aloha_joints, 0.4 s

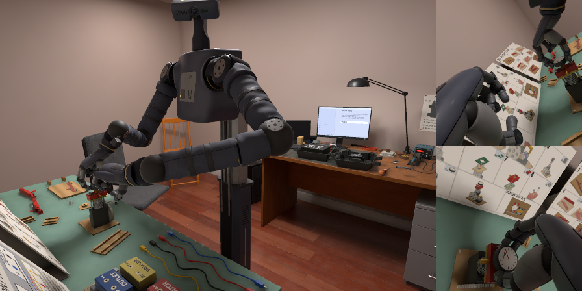R joints 26 16 -51 108 -2 -93 60, 493 -55 1017, 0 0 -100, 99 -16 0, 37, tips 14 18 125, 24 70 125, 6 71 125, -10 41 58, -22 41 52. L joints 19 59 -41 102 128 -29 -78, 497 184 1073, 28 -49 -82, -41 71 -57, 11, tips 18 -28 106, 18 -66 108, 7 -43 75, -10 -40 66, -21 -39 60. Torso joints 905. Base. Camera 637 978 1383, -54 -81 -23, -83 56 -2
[0.330, 1.033, -0.710, 1.777, 2.236, -0.514, -1.367, 0.12, 0.018, -0.028, 0.106, 0.018, -0.066, 0.108, 0.007, -0.043, 0.075, -0.010, -0.040, 0.066, -0.021, -0.039, 0.060, 0.447, 0.271, -0.887, 1.883, -0.040, -1.629, 1.045, 0.39, 0.014, 0.018, 0.125, 0.024, 0.070, 0.125, 0.006, 0.071, 0.125, -0.010, 0.041, 0.058, -0.022, 0.041, 0.052, 0.905, 0.000, 0.000, 0.000]

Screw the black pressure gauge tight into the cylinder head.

[0.331, 1.032, -0.711, 1.776, 2.235, -0.515, -1.366, 0.11, 0.018, -0.028, 0.106, 0.018, -0.065, 0.108, 0.007, -0.043, 0.074, -0.010, -0.040, 0.065, -0.021, -0.039, 0.060, 0.524, 0.482, -0.911, 1.903, 0.415, -1.246, 0.510, 0.50, 0.015, 0.014, 0.125, 0.024, 0.077, 0.125, 0.006, 0.078, 0.125, -0.010, 0.040, 0.062, -0.021, 0.039, 0.056, 0.905, 0.000, 0.000, 0.000]
